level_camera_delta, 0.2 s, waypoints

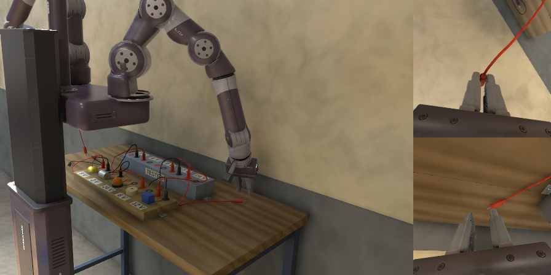R 149 448 1097, 20 90 38, -93 4 38, 27. L -601 49 1547, 71 46 53, -68 65 35, 11. Base. Camera 1348, 1 25 97, 100 -5 0

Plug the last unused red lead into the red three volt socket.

R500500501500500500500 L500500500500500500489 B500500500
